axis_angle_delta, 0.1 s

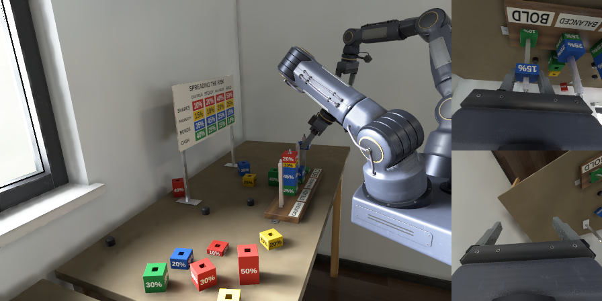R 578 -331 324, 17 2 -99, -11 99 0, 110. L 510 -11 142, 49 29 -82, -50 86 1, 44. Base. Camera -318 910 493, 80 -52 -29, -56 -83 -6

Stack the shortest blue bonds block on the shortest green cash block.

right position: 0.0 0.0 0.0; rotation: -0.97 -0.25 0.02 0.1
left position: 0.0 -0.1 -4.3; rotation: -0.88 -0.34 -0.35 0.1; gripper: 3.3
base: 0.0 0.0 0.0
